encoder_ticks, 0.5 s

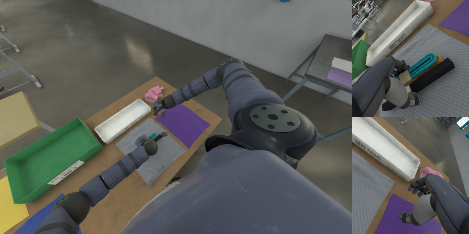R joints 71 51 -115 92 22 -32 82, 553 -267 83, 2 0 -100, 99 14 2, 55, tips 14 12 124, 21 82 126, 4 82 125, -13 82 122, -27 85 109. L joints 40 3 -94 78 2 -78 96, 435 -82 17, 2 1 -100, -100 -6 -2, 55, tips 15 -12 124, 21 -82 125, 4 -82 125, -13 -82 121, -28 -85 109. Torso joints 851. Base. Head -40 56. Camera 105 -46 750, 43 -36 -83, -64 -77 0
2860,2625,737,3097,2295,1686,2980,55,14,12,124,21,82,126,4,82,125,-13,82,122,-27,85,109,2501,2078,981,2939,2071,1161,3139,55,15,-12,124,21,-82,125,4,-82,125,-13,-82,121,-28,-85,109,851,0,0,2048,1595,2684

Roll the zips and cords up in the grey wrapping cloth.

2861,2616,738,3090,2301,1684,2979,56,15,11,124,21,81,126,4,82,125,-13,82,122,-27,85,109,2507,2083,989,2963,2077,1143,3131,58,15,-10,124,21,-83,125,4,-83,125,-13,-84,121,-28,-86,109,851,0,0,2048,1595,2684
